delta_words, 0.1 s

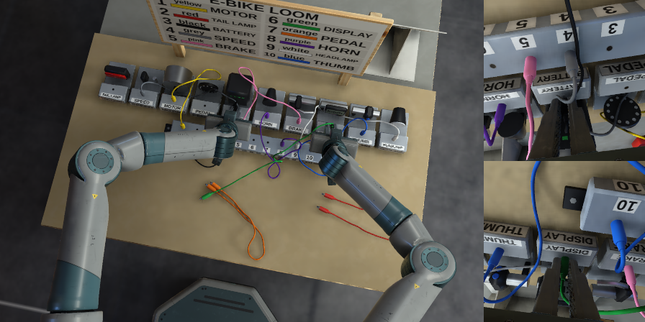R 260 1436 430, 11 79 60, -98 -1 19, 12. L -35 1431 482, 11 79 60, -98 0 19, 12. Base. Camera 2308, -1 98 22, 100 1 0

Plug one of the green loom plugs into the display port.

R right 1 up 2 near 1 tipaway 0 close 12 L down 15 near 1 tipaway 0 close 12 B500500500
